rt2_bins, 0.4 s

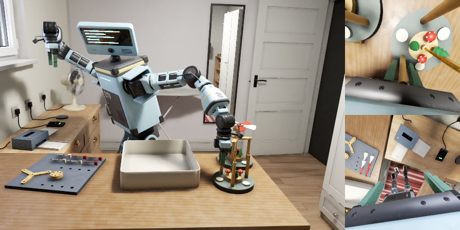R 412 -132 490, 0 0 -100, 0 -100 0, 110. L -134 782 88, 0 0 -100, 58 82 0, 29. Base. Camera 809 1664 666, -56 -78 -27, -82 58 3

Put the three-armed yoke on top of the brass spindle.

0 128 128 128 128 128 128 0 132 126 129 128 128 128 187 128 128 128
